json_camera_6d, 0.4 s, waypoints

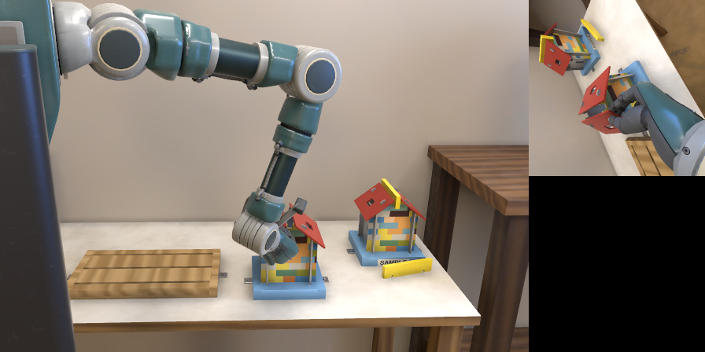R 38 133 1151, -9 -26 96, 58 77 26, 0, tips 15 38 125, 25 53 126, 8 53 125, -10 41 109, -22 41 52. Base. Camera 673, 1 -95 -32
{"arm": {"position": [0.038, 0.133, 1.151], "rotation": [0.809, -0.581, -0.083, 0.581, 0.772, 0.258], "gripper": 0.000, "thumb": [0.015, 0.038, 0.125], "index": [0.025, 0.053, 0.126], "middle": [0.008, 0.053, 0.125], "ring": [-0.010, 0.041, 0.109], "little": [-0.022, 0.041, 0.052]}, "base": [0.000, 0.000, 0.000]}

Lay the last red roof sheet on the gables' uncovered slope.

{"arm": {"position": [0.038, 0.133, 1.148], "rotation": [0.810, -0.581, -0.084, 0.581, 0.772, 0.258], "gripper": 0.007, "thumb": [0.015, 0.034, 0.125], "index": [0.025, 0.057, 0.126], "middle": [0.008, 0.058, 0.125], "ring": [-0.011, 0.041, 0.107], "little": [-0.021, 0.041, 0.052]}, "base": [0.000, 0.000, 0.000]}
